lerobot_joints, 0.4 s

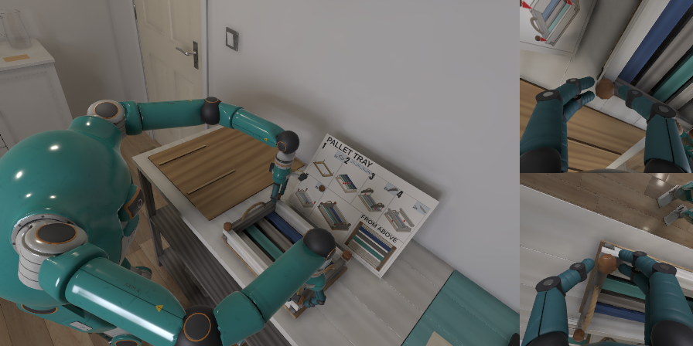R joints 93 57 -60 74 -95 95 71, 600 -256 904, 0 -2 -100, -83 56 -1, 34, tips 0 -26 145, 12 25 147, -12 25 147. L joints 102 42 -68 67 -92 93 -72, 607 126 905, -1 0 -100, -48 -88 0, 34, tips 0 26 146, 12 -25 146, -12 -25 146. Torso joints 429. Base. Camera 363 -626 1683, 17 74 -66, 99 -13 10
{"right_j1.pos": 92.8, "right_j2.pos": 56.7, "right_j3.pos": -60.5, "right_j4.pos": 73.6, "right_j5.pos": -95.3, "right_j6.pos": 95.1, "right_j7.pos": 70.7, "right_grip.pos": 27, "right_thumb_x.pos": 0.0, "right_thumb_y.pos": -26.1, "right_thumb_z.pos": 145.2, "right_index_x.pos": 11.5, "right_index_y.pos": 25.1, "right_index_z.pos": 146.7, "right_middle_x.pos": -11.5, "right_middle_y.pos": 25.2, "right_middle_z.pos": 147.0, "left_j1.pos": 101.6, "left_j2.pos": 42.0, "left_j3.pos": -68.4, "left_j4.pos": 66.7, "left_j5.pos": -92.4, "left_j6.pos": 92.6, "left_j7.pos": -72.3, "left_grip.pos": 27, "left_thumb_x.pos": 0.0, "left_thumb_y.pos": 25.9, "left_thumb_z.pos": 145.6, "left_index_x.pos": 11.5, "left_index_y.pos": -24.8, "left_index_z.pos": 146.3, "left_middle_x.pos": -11.5, "left_middle_y.pos": -24.8, "left_middle_z.pos": 146.1, "t1.pos": 429.1, "forward.pos": 0.0, "left.pos": 0.0, "turn_left.pos": 0.0}

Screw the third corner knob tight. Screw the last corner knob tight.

{"right_j1.pos": 93.4, "right_j2.pos": 56.9, "right_j3.pos": -61.4, "right_j4.pos": 73.8, "right_j5.pos": -94.5, "right_j6.pos": 94.5, "right_j7.pos": 20.6, "right_grip.pos": 27, "right_thumb_x.pos": 0.0, "right_thumb_y.pos": -26.2, "right_thumb_z.pos": 145.1, "right_index_x.pos": 11.5, "right_index_y.pos": 24.9, "right_index_z.pos": 146.8, "right_middle_x.pos": -11.5, "right_middle_y.pos": 24.6, "right_middle_z.pos": 147.0, "left_j1.pos": 101.6, "left_j2.pos": 41.5, "left_j3.pos": -67.9, "left_j4.pos": 65.7, "left_j5.pos": -92.9, "left_j6.pos": 93.2, "left_j7.pos": -23.0, "left_grip.pos": 26, "left_thumb_x.pos": 0.0, "left_thumb_y.pos": 25.9, "left_thumb_z.pos": 145.8, "left_index_x.pos": 11.5, "left_index_y.pos": -24.9, "left_index_z.pos": 146.2, "left_middle_x.pos": -11.5, "left_middle_y.pos": -24.9, "left_middle_z.pos": 146.0, "t1.pos": 429.1, "forward.pos": 0.1, "left.pos": 0.0, "turn_left.pos": 0.0}
